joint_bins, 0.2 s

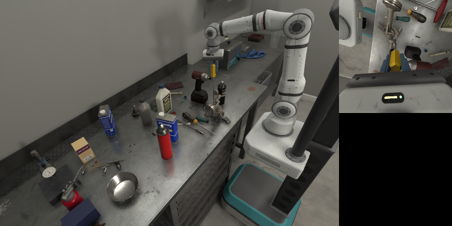R joints -9 3 102 -1 79 76, 468 61 312, -6 -2 -100, 92 40 -7, 25. Torso joints 526. Base. Camera -59 950 853, 56 -53 -64, -74 -67 -10

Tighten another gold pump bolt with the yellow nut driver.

128 128 126 128 130 123 35 128 128 128 128
